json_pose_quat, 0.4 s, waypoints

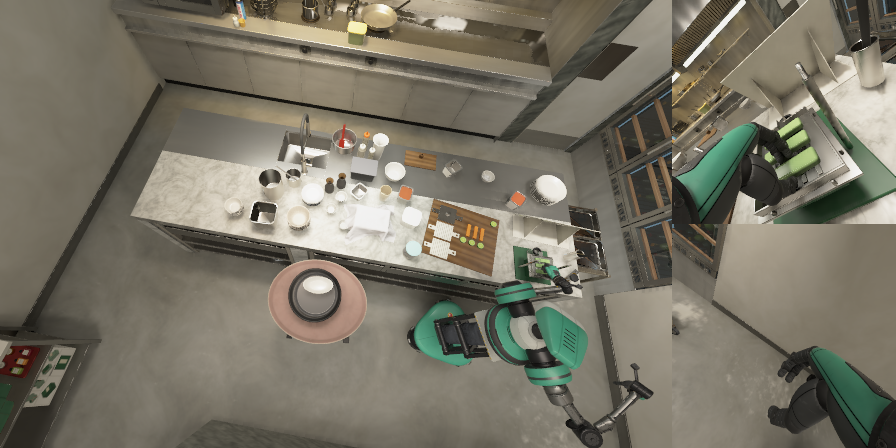R 461 -361 274, -1 0 -100, 92 -39 -1, 43, tips 15 18 124, 24 76 125, 6 76 125, -10 41 66, -21 39 60. L 457 298 123, 6 16 -98, -31 -93 -18, 26, tips 15 -25 124, 24 -66 125, 7 -67 125, -10 -42 56, -22 -42 51. Base. Camera -1091 197 1925, 12 35 -93, 98 -19 5
{"right": {"position": [0.461, -0.361, 0.274], "rotation": [0.002, -0.833, -0.553, 0.003], "gripper": 0.043, "thumb": [0.015, 0.018, 0.124], "index": [0.024, 0.076, 0.125], "middle": [0.006, 0.076, 0.125], "ring": [-0.010, 0.041, 0.066], "little": [-0.021, 0.039, 0.060]}, "left": {"position": [0.457, 0.298, 0.123], "rotation": [0.087, -0.983, 0.161, -0.018], "gripper": 0.026, "thumb": [0.015, -0.025, 0.124], "index": [0.024, -0.066, 0.125], "middle": [0.007, -0.067, 0.125], "ring": [-0.010, -0.042, 0.056], "little": [-0.022, -0.042, 0.051]}, "base": [0.000, 0.000, 0.000]}

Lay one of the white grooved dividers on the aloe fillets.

{"right": {"position": [0.472, -0.336, 0.276], "rotation": [0.004, -0.830, -0.558, -0.004], "thumb": [0.015, 0.018, 0.125], "index": [0.024, 0.075, 0.125], "ring": [-0.010, 0.040, 0.065]}, "left": {"position": [0.457, 0.297, 0.154], "index": [0.024, -0.067, 0.125], "ring": [-0.011, -0.042, 0.057], "little": [-0.021, -0.042, 0.051]}}
